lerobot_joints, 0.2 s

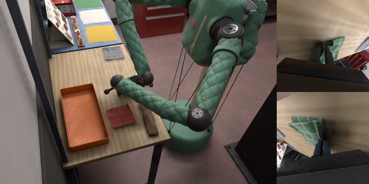R joints 105 -6 -130 105 -97 79 -75, 622 114 877, 33 -46 -82, 0 87 -49, 4. L joints 68 47 -86 107 99 -65 -131, 680 111 879, -21 -47 -86, 0 -88 48, 14. Torso joints 733. Base. Camera 966 1176 2011, -25 -65 -72, -95 31 5
{"right_j1.pos": 105.1, "right_j2.pos": -6.4, "right_j3.pos": -130.5, "right_j4.pos": 105.4, "right_j5.pos": -96.9, "right_j6.pos": 78.8, "right_j7.pos": -74.7, "right_grip.pos": 4, "left_j1.pos": 68.4, "left_j2.pos": 47.5, "left_j3.pos": -86.2, "left_j4.pos": 106.9, "left_j5.pos": 98.9, "left_j6.pos": -65.5, "left_j7.pos": -130.5, "left_grip.pos": 13, "t1.pos": 733.0, "forward.pos": 0.0, "left.pos": 0.0, "turn_left.pos": 0.0}

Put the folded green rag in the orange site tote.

{"right_j1.pos": 105.1, "right_j2.pos": -6.4, "right_j3.pos": -130.5, "right_j4.pos": 105.4, "right_j5.pos": -96.9, "right_j6.pos": 78.7, "right_j7.pos": -74.7, "right_grip.pos": 0, "left_j1.pos": 68.5, "left_j2.pos": 47.6, "left_j3.pos": -86.1, "left_j4.pos": 106.9, "left_j5.pos": 99.1, "left_j6.pos": -65.7, "left_j7.pos": -130.6, "left_grip.pos": 13, "t1.pos": 733.0, "forward.pos": 0.0, "left.pos": 0.0, "turn_left.pos": 0.0}
